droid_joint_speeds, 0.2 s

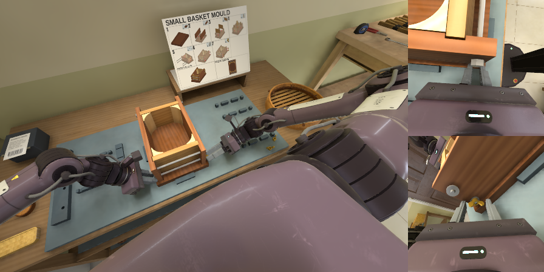R joints 13 90 -62 111 -11 43 -101, 336 -226 71, 17 90 -41, 64 -42 -65, 46. L joints 73 41 -94 111 -55 0 -126, 381 6 69, -9 -49 -87, -98 19 0, 16. Torso joints 740. Base. Head -35 56. Camera 113 -42 639, 46 -32 -83, -57 -82 0

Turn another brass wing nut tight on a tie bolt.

[-0.01, -0.02, 0.01, 0.00, 0.00, -0.01, -2.15, 0.58, 0.00, 0.00, 0.00, 0.00, 0.00, 0.00, 0.00, 1.00, 0.000, 0.000, 0.000, 0.00, 0.00, 0.00]
